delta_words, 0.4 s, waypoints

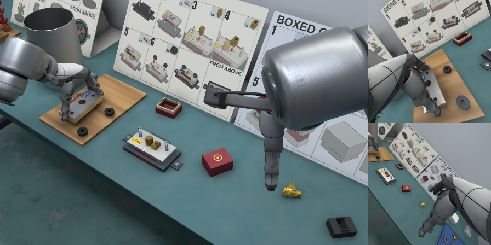R 126 407 376, 0 100 0, 28 0 96, 104, tips 9 -10 133, 25 112 135, 7 113 135, -11 113 131. L -270 647 763, 6 100 -1, -49 2 -87, 104, tips 8 13 132, 25 -110 136, 7 -108 136, -11 -109 132. Base. Camera 688, 0 69 73, 100 1 0

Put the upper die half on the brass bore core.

R near 1 tipaway 0 L right 21 up 42 near 16 ccw 15 close 13t501457502i498522504m500514500r500505501
